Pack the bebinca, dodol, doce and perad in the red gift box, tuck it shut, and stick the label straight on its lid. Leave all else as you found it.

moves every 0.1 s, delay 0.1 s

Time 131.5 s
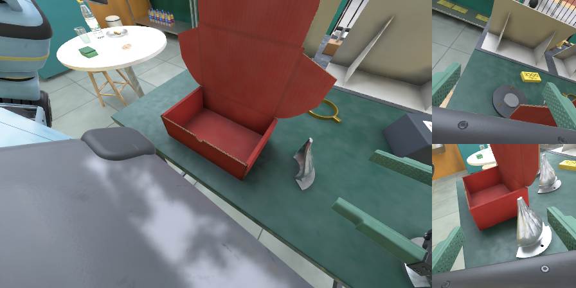C555 R552552271440526576578498562110e615576170 L461514363556533576582487445110e385558316 E539554

hold
R500498500 L500498500
R500493500e498498502 L500493500e497492498
R500487500e496494502 L499487499e496485497
R500482499e496488501 L499482499e496480496
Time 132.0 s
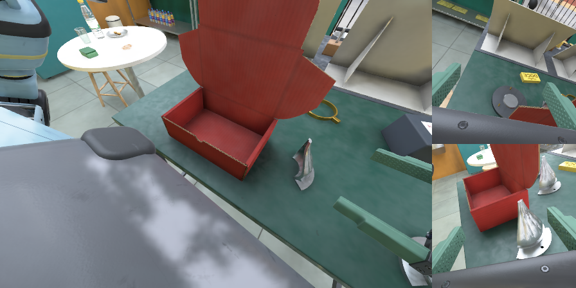C555 R552551272440526576578497562110e614577171 L461514363556533576582487445110e384557316 E539554

R499478499e497484503 L500478499e495475497
R500473500e498481505 L500473500e494470497
R500474501501500499500e498480504 L500474500500500500500e495471497
R500476500e498480502 L500476500e496474497
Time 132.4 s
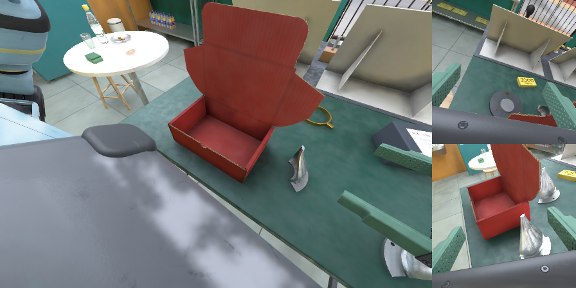C555 R554550274441526576578497562110e615579175 L463512365556533576582487445110e384554317 E539554

R500480500500500500500e498482500 L500479500e497479497
R500480500e498481500 L500479500e497479497
R500479500e498480500 L500479500501500499500e497478497
R500478500e498480500 L500478499e497477497
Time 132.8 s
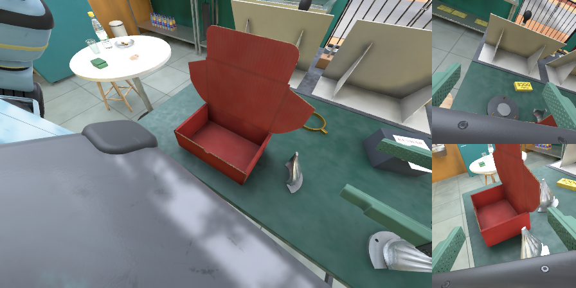C555 R555550275441526576578497562110e615581177 L464512367556532576582487445110e384554318 E539554

R500478500e497480500 L500478499500500500500e498477498
R500478500e497479499 L499478500e498476498
R500480500e497479497 L499480500e497478497
R500479499e496479497 L500480499e497477496
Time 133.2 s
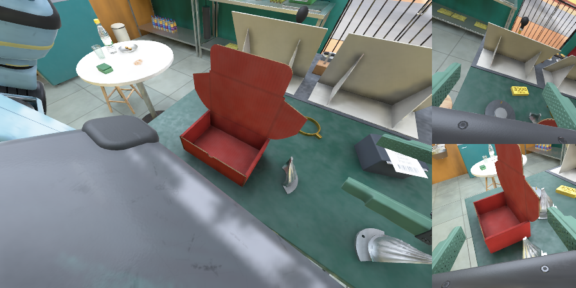C555 R558550278441526576578497562110e616580179 L466512370556532576582487445110e385553319 E539554

R499478499e496478497 L500478499e496475496
R500478500e496478498 L500478500e496474495
R500481501e495480497 L500481501e496476495
R500485501e493481494 L501485501e496479494
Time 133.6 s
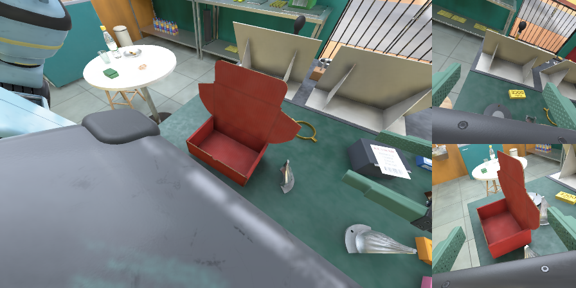C554 R560551282441526576578497562110e618583182 L469514373556532576582487445110e386554321 E539554

R501491500e492483492 L501491501e497484494
R501498500499500501500e494492494 L501499502499500501500
R500502501 L502502501
R500501501 L501501500
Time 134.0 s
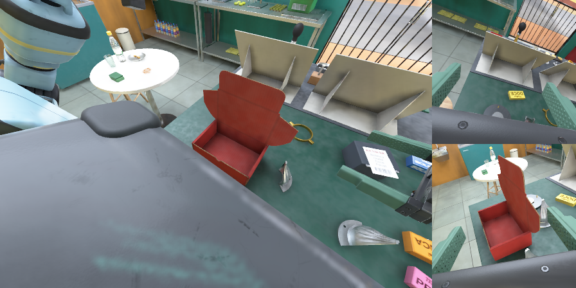C554 R563557286440526576578498562110e617585183 L473519377556533576583487445110e388554323 E539554

hold
hold
hold
E490501
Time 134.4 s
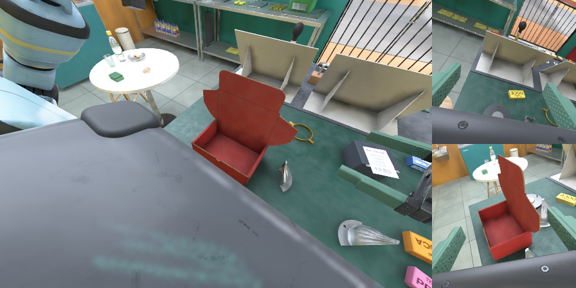C554 R563557286440526576578498562110e618584183 L473519377556533576583487445110e388554322 E539554

E465502
E433503
E408505
L500499500 E400505
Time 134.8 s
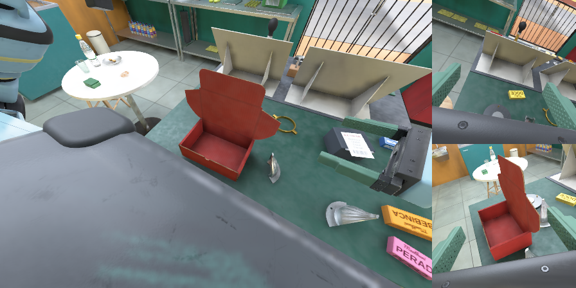C555 R549556298425526560562498578110e625584211 L440518367537533587593487465110e370554295 E526555

E414505
E445503
hold
hold
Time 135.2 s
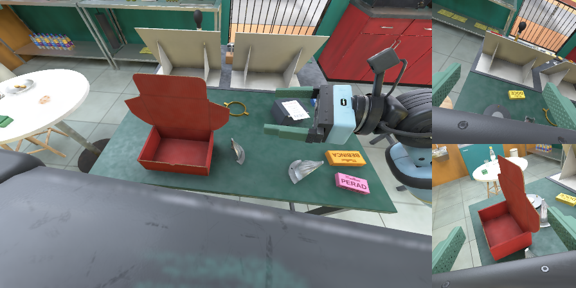C556 R528556310410526536536498593110e626584249 L403518344510533594599487494110e357554254 E509556

hold
hold
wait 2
R519510504486509496496
R538520508471518493493
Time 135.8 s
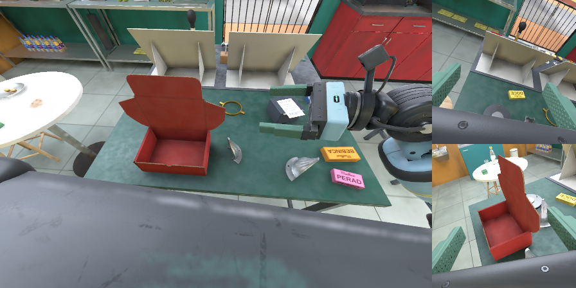C556 R528556310411528535537500593110e628582249 L402518343509533594599487495110e357554252 E508556

R546523508467522492500
R545524508468524492496
R544524508470527492500
R543524508472529492496
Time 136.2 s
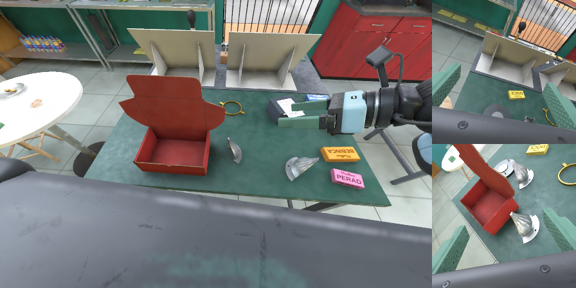C556 R547567314430557542567534566099e635571244 L402518343509533594599487495110e357554253 E508556

R543523508474530492500
R543523507476531491496
R544524506479533491500
R544524506481534491497
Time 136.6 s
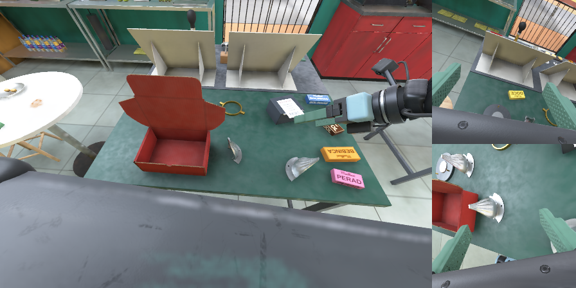C556 R566578318459581542591539514091e637565244 L402518343509533594599487495110e357554252 E508556

R544524505483535490500
R544524505485536489496
R544524505488537488500
R544525505491537487500
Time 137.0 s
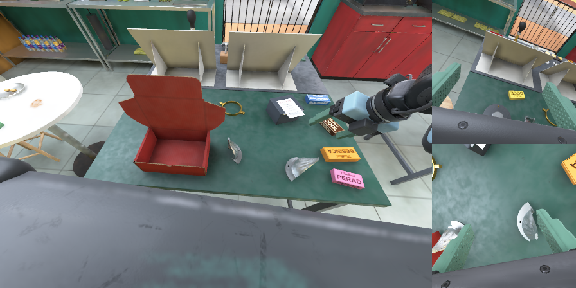C556 R586588320493594533587522456084e636565248 L402518343509533594599487495110e357553252 E508556

R545525505493537486500
R545526505495537486500e496499509
R546527505498537484500e497495509
R547526505501536483500e497494510
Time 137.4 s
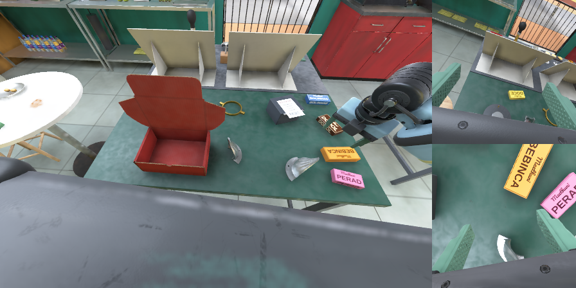C556 R606600323528594518552501414084e634565252 L402518343509533594599487495110e357554252 E508556

R548526505504536482500e496495511
R545524504506532482500e495495512
R528515503504519488500e496496509
R509505501502506495500
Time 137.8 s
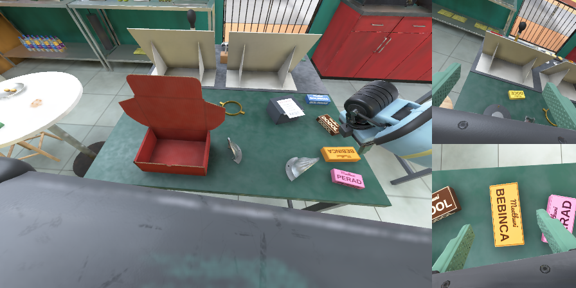C556 R625610324556583502504499400084e632562256 L402518343509533594599487495110e357553252 E508556

hold
R499500500500500500500
hold
hold
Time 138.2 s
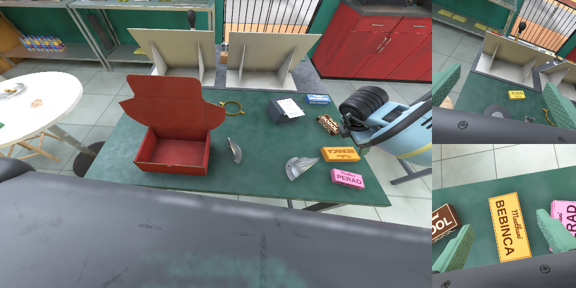C556 R626610324558582501502500400084e632562256 L402518343509533594599487495110e357553253 E508556

hold
hold
R503518499500499500500
R507535498
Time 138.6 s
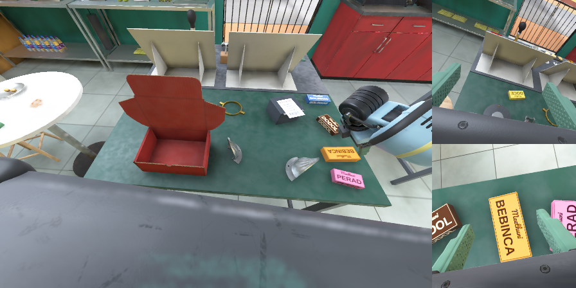C556 R626611325557582502502501400084e632562256 L402518343509533594599487495110e357554252 E508556

R513540498500499500500
R516535501
R514527500
R509517500
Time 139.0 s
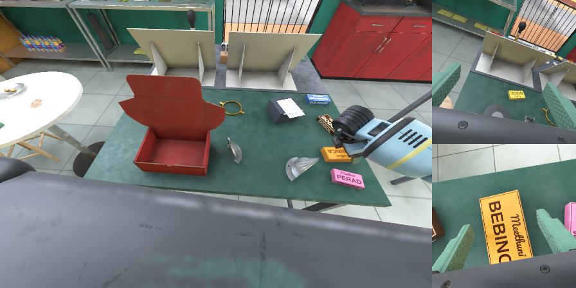C556 R632629324558582502503500400084e632568254 L402518343509533594599487495110e357553252 E508556

R504508500
hold
hold
R500499500500500500462
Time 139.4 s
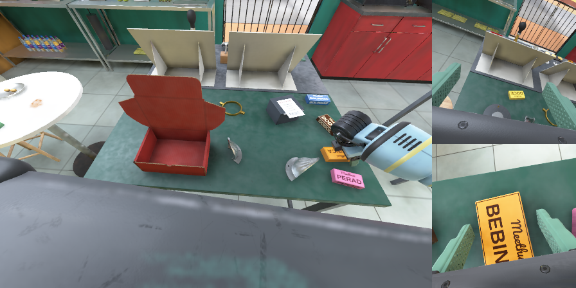C556 R633631324557582502503500400084e632569253 L402518343509533594599487495110e357553252 E508556

hold
hold
hold
hold
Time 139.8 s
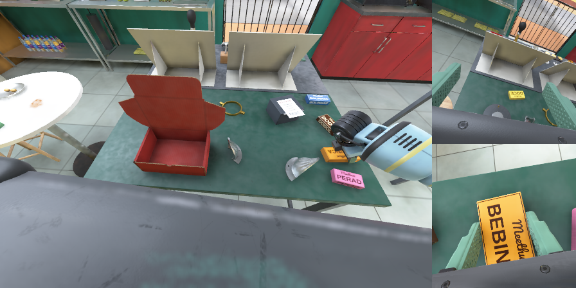C556 R634630324557582502503500400058e632569253 L402518343509533594599487495110e357553252 E508556

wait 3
R500493500
R500484500
R499472500
R499464502500498501500
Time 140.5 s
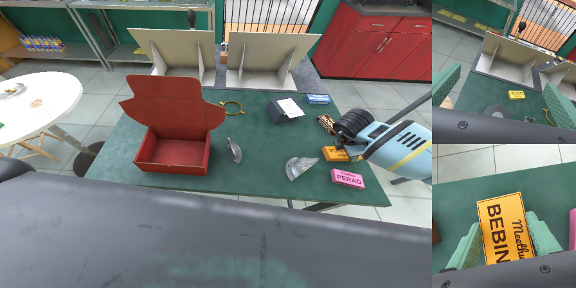C556 R633626324558582502503500400058e633566253 L402518343509533594599487495110e357553252 E508556

R500460516500486501500
R502460531500475501500e505479501
R502463540501471500500
R502465546502470498500
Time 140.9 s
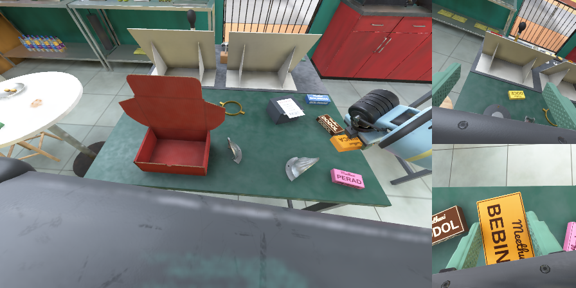C556 R634609333554582516528500404058e634559253 L402518343509533594599487495110e357554253 E508556

R502466546502469497500
R502465542502471496500
R501477526502482497500
hold
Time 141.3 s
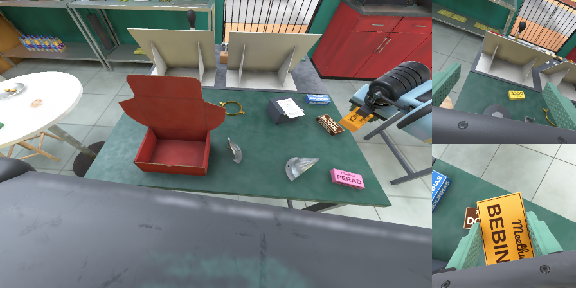C556 R635595352546579540565500424058e634554256 L402518343509533594599487495110e357554252 E508556

R499500501
hold
R500500500500500500500
B498499506
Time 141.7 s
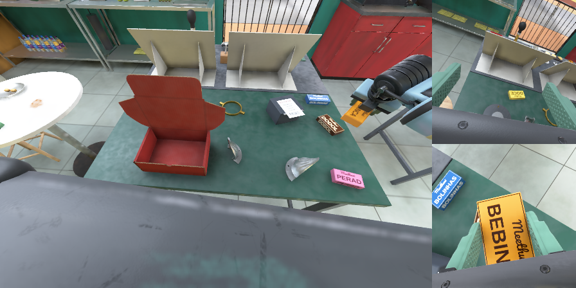C556 R634594353546579541567500426058e634555256 L402518343509533594599487495110e357554252 E508556

R500500499 B495498517
B491497529
B487496540
B483494549
